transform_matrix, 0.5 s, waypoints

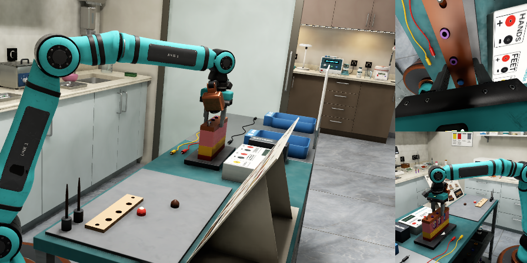R 503 575 143, 0 0 -100, 99 16 0, 49. Camera 1084 -755 480, -42 87 -25, 88 46 10
matrix: -0.157 0.988 0.002 0.503 0.988 0.157 -0.001 0.575 -0.001 0.002 -1.000 0.143; gripper: 0.049

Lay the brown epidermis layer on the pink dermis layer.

matrix: -0.157 0.988 0.002 0.503 0.988 0.157 -0.002 0.574 -0.002 0.002 -1.000 0.146; gripper: 0.062
